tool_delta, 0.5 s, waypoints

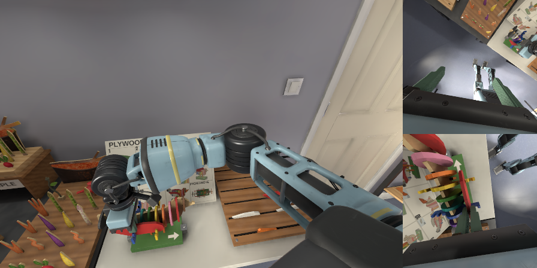R -198 476 252, 0 100 -1, 16 -1 -99, 5. L -401 140 12, 0 100 0, 88 0 48, 110. Base. Head -28 32. Camera 600, 0 53 85, 100 0 0

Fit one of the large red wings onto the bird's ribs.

R500500502500500500515 L500500500 B500500500
